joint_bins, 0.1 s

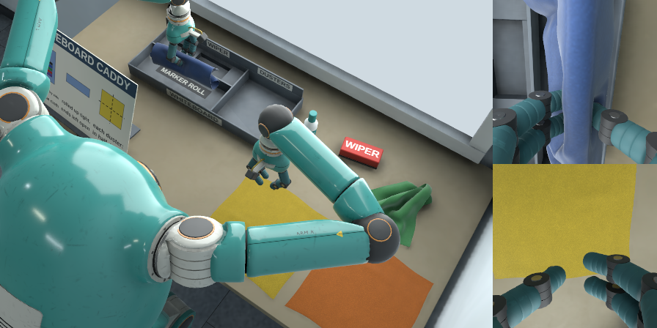R joints 89 74 -55 131 94 -94 -12, 380 -192 149, -1 0 -100, 0 100 0, 14, tips 0 -16 146, 12 15 147, -12 15 147. L joints 122 65 -105 88 -71 72 -136, 564 236 132, -1 0 -100, -100 -3 1, 8, tips 0 16 144, 12 -8 146, -12 -9 146. Torso joints 409. Base. Camera -186 -517 1264, 44 30 -85, 60 -80 3

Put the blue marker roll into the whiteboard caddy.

128 128 128 128 128 128 128 29 128 128 128 128 128 128 128 128 128 127 129 128 128 128 128 127 0 128 128 128 128 128 128 128 128 128 128 128 128 128
